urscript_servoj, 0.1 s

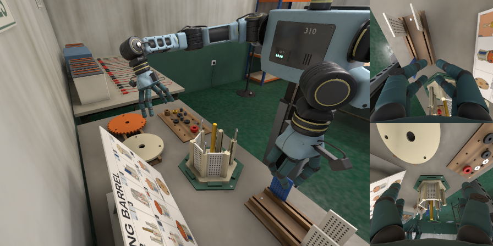R joints 79 33 -75 54 -79 96 -8, 566 -205 208, -20 37 -91, -87 -49 0, 112, tips 19 -66 131, 19 66 131, -19 66 131, -19 -66 131. L joints 90 63 -94 110 -91 86 33, 450 258 201, 0 -1 -100, 96 -27 0, 15, tips 19 16 131, 19 -15 131, -19 -15 131, -19 15 131. Torso joints 735. Base. Camera 801 396 538, -42 -73 -54, -86 51 -1
servoj([1.3796, 0.5745, -1.3009, 0.9437, -1.3701, 1.6708, -0.1436]) # right
rq_move(0) # right
set_thumb([0.019, -0.066, 0.131]) # right
set_index([0.019, 0.066, 0.131]) # right
set_middle([-0.019, 0.066, 0.131]) # right
set_ring([-0.019, -0.066, 0.131]) # right
servoj([1.5688, 1.0908, -1.6339, 1.9281, -1.5940, 1.5013, 0.5686]) # left
rq_move(221) # left
set_thumb([0.019, 0.016, 0.131]) # left
set_index([0.019, -0.015, 0.131]) # left
set_middle([-0.019, -0.015, 0.131]) # left
set_ring([-0.019, 0.015, 0.131]) # left
set_torso([0.735])
set_base([0.000, 0.000, 0.0000])

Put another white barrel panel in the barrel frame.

servoj([1.3795, 0.5731, -1.3015, 0.9417, -1.3709, 1.6706, -0.1444]) # right
set_middle([-0.019, 0.066, 0.132]) # right
set_ring([-0.019, -0.065, 0.131]) # right
servoj([1.5463, 1.2563, -1.6506, 1.9026, -1.6138, 1.4790, 0.5364]) # left
rq_move(222) # left
set_middle([-0.019, -0.016, 0.131]) # left
